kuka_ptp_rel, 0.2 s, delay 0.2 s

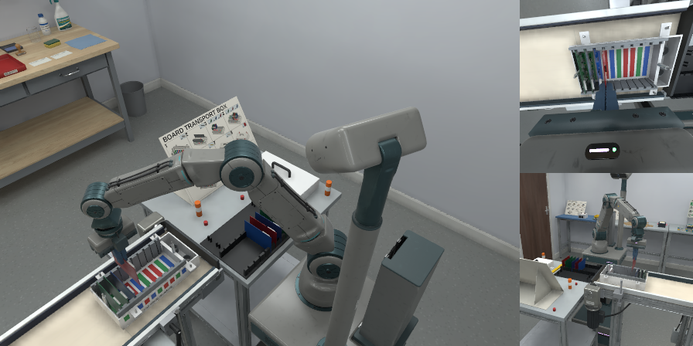R joints -35 32 12 78 -6 71 47, 478 389 225, -1 0 -100, 1 -100 0, 1. Torso joints 562. Base. Camera -246 622 1090, 51 -57 -65, -75 -67 -1

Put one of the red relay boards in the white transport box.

PTP_REL {A1 -0.01, A2 0.06, A3 -0.01, A4 0.05, A5 0.00, A6 -0.10, A7 0.00}
GRIP(0.0)
